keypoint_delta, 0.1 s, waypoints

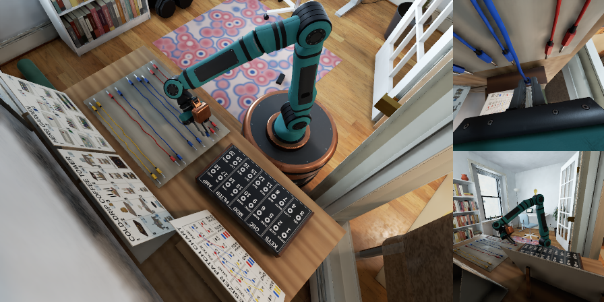R -27 1039 603, 55 62 -57, 71 3 71, 12. Base. Camera 1113, 5 89 44, 100 -6 0

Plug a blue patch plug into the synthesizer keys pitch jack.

R551380418499534543480533531 B500500500
